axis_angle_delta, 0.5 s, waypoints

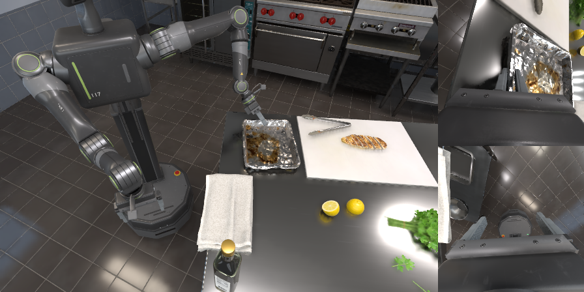R 601 8 87, 0 0 -100, 0 -100 0, 110. L 283 630 24, 58 40 -71, 81 -33 48, 16. Camera 1060 115 834, -64 23 -73, 35 94 -1

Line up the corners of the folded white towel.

right position: 0.0 0.0 0.0
left position: -0.1 0.2 0.6; rotation: 0.60 0.39 -0.70 5.3; gripper: 3.6
